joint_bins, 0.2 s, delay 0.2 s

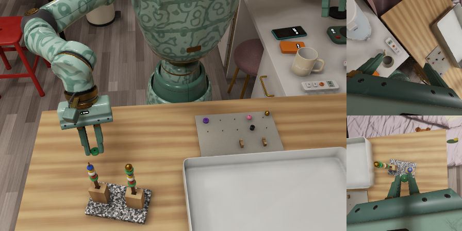R joints 95 59 -70 83 107 -103 -122, 618 -423 240, 38 -4 -92, -8 -100 1, 20. L joints -24 71 72 140 140 -129 -74, 338 412 280, 43 -3 -90, 38 -90 22, 110. Torso joints 266. Base. Camera 1078 -372 874, -61 19 -77, 30 95 0

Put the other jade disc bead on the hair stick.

129 126 127 118 127 131 119 0 128 128 128 128 128 128 128 255 128 128 128 128
